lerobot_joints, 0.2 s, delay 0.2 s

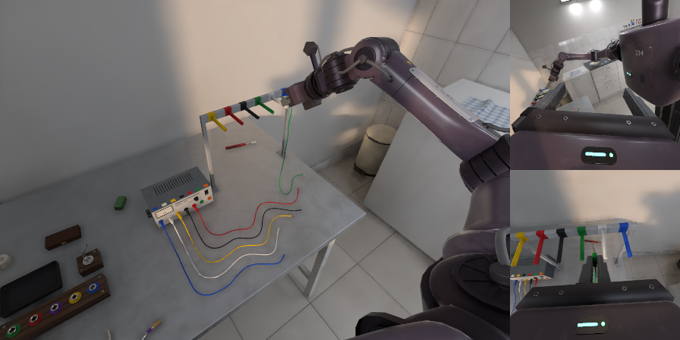R joints 58 72 -39 87 -58 -12 -93, 655 -453 333, 76 6 -64, 8 -100 0, 7. L joints 17 62 16 122 -67 67 -136, 333 164 491, -23 -97 -7, -90 24 -36, 110. Torso joints 770. Camera 127 -42 686, 63 -36 -69, -50 -87 0
{"right_j1.pos": 57.6, "right_j2.pos": 72.1, "right_j3.pos": -39.1, "right_j4.pos": 86.8, "right_j5.pos": -58.1, "right_j6.pos": -12.5, "right_j7.pos": -93.4, "right_grip.pos": 7, "left_j1.pos": 17.1, "left_j2.pos": 62.5, "left_j3.pos": 16.3, "left_j4.pos": 122.0, "left_j5.pos": -67.3, "left_j6.pos": 66.9, "left_j7.pos": -136.3, "left_grip.pos": 100, "t1.pos": 769.8}

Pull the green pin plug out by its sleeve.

{"right_j1.pos": 57.4, "right_j2.pos": 72.3, "right_j3.pos": -39.1, "right_j4.pos": 87.2, "right_j5.pos": -58.0, "right_j6.pos": -12.5, "right_j7.pos": -93.1, "right_grip.pos": 0, "left_j1.pos": 17.1, "left_j2.pos": 62.5, "left_j3.pos": 16.3, "left_j4.pos": 122.0, "left_j5.pos": -67.2, "left_j6.pos": 66.9, "left_j7.pos": -136.3, "left_grip.pos": 100, "t1.pos": 769.8}
